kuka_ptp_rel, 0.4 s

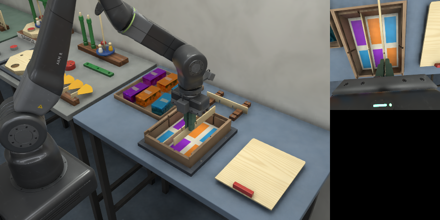R joints 28 37 92 0 50 -27, 440 -278 93, 0 0 -100, -3 -100 0, 3. Torso joints 434. Base. Camera -235 -764 768, 61 53 -59, 63 -77 -4

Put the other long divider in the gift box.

PTP_REL {A1 -0.07, A2 0.73, A3 0.25, A4 0.00, A5 -0.98, A6 0.07}
GRIP(3.4)
